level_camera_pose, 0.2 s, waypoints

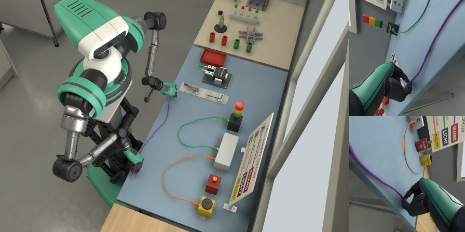R -177 1659 799, -17 86 -48, 94 0 -33, 0, tips 15 37 124, 16 59 126, 7 44 65, -10 41 58, -21 40 52. L 16 1659 1300, 20 85 48, -93 1 38, 0, tips 15 -36 123, 16 -59 124, 7 -45 62, -10 -43 56, -21 -42 51. Base. Camera 1681, 1 82 57, 100 -2 0
R456915450483586452594500467000t500500500i500500500m500500500r500500500l500500500 L504915575520585548407501538000t500500500i500500500m500500500r500500500l500500500 B500500500

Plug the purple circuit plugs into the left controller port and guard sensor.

R459907449487586451596500473000t503523490i505473487m500500498r499501498l500501499 L506907572523585547410501543000t503486495i503515494m500499499r500499499l500499499
